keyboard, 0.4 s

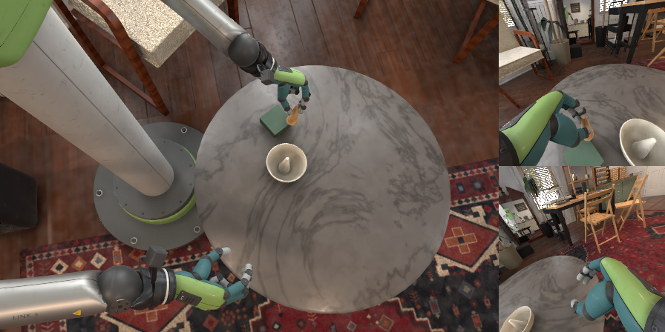R -26 697 13, 52 65 56, 73 0 -68, 38, tips 15 20 124, 24 73 125, 6 73 125, -10 40 66, -21 39 60. L 123 820 408, 17 87 -47, -94 0 -34, 10, tips 15 -34 124, 24 -59 126, 6 -59 125, -10 -42 57, -22 -41 52. Camera 930, 0 96 29, 100 0 0

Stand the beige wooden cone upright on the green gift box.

L> a37 f10 w12 i1 e1 x10
